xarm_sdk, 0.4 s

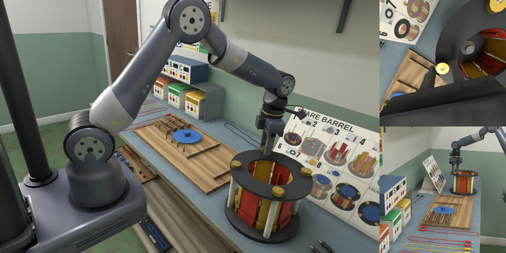R 562 -181 190, 0 0 -100, -60 -80 0, 37. Base. Camera -73 -557 605, 56 70 -45, 79 -61 4
arm.set_servo_cartesian([561.9, -181.5, 190.0, -179.8, 0.1, -36.8])
arm.set_gripper_position(286)
base.move(0.0, 0.0, 0.0)

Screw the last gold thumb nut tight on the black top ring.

arm.set_servo_cartesian([561.8, -181.4, 189.9, -179.8, -0.4, 14.4])
base.move(0.0, -0.1, 0.0)
